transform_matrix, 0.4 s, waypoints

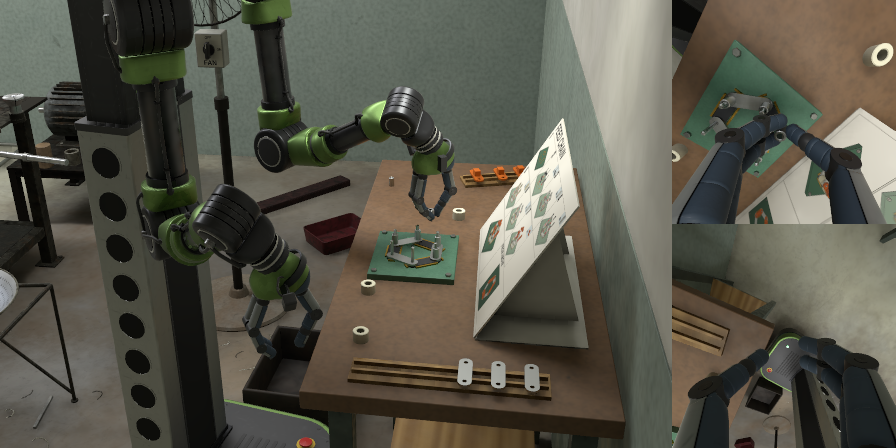R 360 -386 97, 0 0 -100, -77 -64 0, 33, tips 0 -26 145, 12 24 146, -12 24 146. L 453 163 86, 0 0 -100, 72 70 0, 0, tips 0 10 145, 12 -5 146, -12 -9 147. Base. Camera 825 -1350 820, -32 84 -44, 94 35 -3
right matrix: 0.642 -0.767 0.002 0.360 -0.767 -0.642 -0.003 -0.386 0.003 0.001 -1.000 0.097; gripper: 0.033; thumb: 0.000 -0.026 0.145; index: 0.012 0.024 0.146; middle: -0.012 0.024 0.146
left matrix: -0.697 0.717 0.004 0.453 0.717 0.697 0.001 0.163 -0.002 0.003 -1.000 0.086; gripper: 0.000; thumb: 0.000 0.010 0.145; index: 0.012 -0.005 0.146; middle: -0.012 -0.009 0.147
base: 0.000 0.000 0.000

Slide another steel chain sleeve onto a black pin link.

right matrix: 0.642 -0.767 0.002 0.360 -0.767 -0.642 -0.002 -0.386 0.003 0.000 -1.000 0.097; gripper: 0.032; thumb: 0.000 -0.025 0.145
left matrix: -0.697 0.717 -0.003 0.405 0.717 0.697 -0.006 0.080 -0.002 -0.006 -1.000 0.088; thumb: 0.000 0.007 0.144; index: 0.012 -0.003 0.145; middle: -0.012 -0.005 0.145
